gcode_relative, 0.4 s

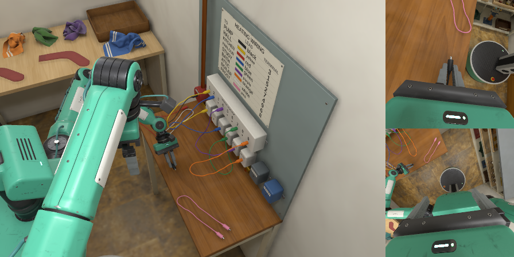R 350 6 1533, 0 0 -100, 0 -100 0, 110. L 454 438 854, 21 -57 -79, -94 -34 0, 14. Base. Camera 417 -467 2110, 10 66 -74, 99 -16 -1

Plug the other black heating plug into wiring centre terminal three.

T1 G91 G1 X-1.5 Y-0.2 Z0.3
T2 G91 G1 X-32.3 Y59.6 Z63.5 A0.0 B0.0 C8.2 S0.0
